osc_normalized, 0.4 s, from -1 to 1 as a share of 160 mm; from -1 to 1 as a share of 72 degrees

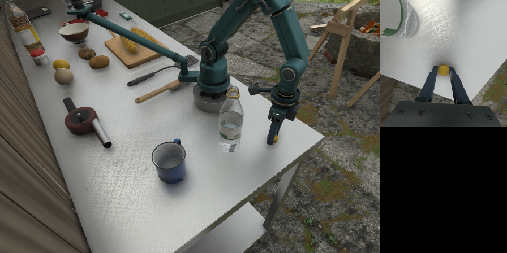R 170 198 14, 0 0 -100, -91 42 0, 30. Camera 670 66 565, -67 -16 -72, -17 98 -7

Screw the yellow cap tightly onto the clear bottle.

[0.000, 0.000, 0.000, 0.000, 0.000, 0.000, 0.99]
